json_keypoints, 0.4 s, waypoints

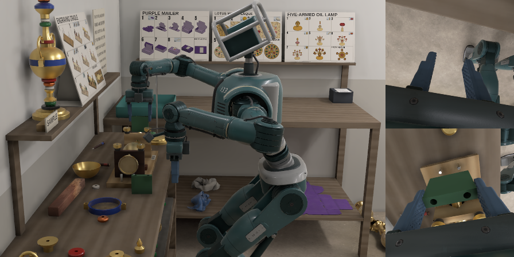R 462 -150 913, -1 -1 -100, -100 -1 1, 70. L 279 402 861, 0 0 -100, 0 -100 0, 40. Base. Camera 180 1933 1420, 3 -97 -25, -100 -3 1
{"right": {"points": [462.6, -149.4, 1032.9, 506.6, -150.2, 912.6, 417.1, -150.7, 913.1]}, "left": {"points": [279.6, 401.8, 980.8, 279.3, 371.7, 860.9, 279.1, 431.6, 860.8]}, "base": [0.0, 0.0, 0.000]}

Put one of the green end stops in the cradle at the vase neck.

{"right": {"points": [461.5, -150.6, 1020.9, 501.3, -149.7, 900.9, 421.7, -151.5, 901.0]}, "left": {"points": [279.7, 401.8, 980.9, 279.4, 371.8, 861.0, 279.2, 431.7, 860.9]}, "base": [0.0, -0.2, 0.000]}
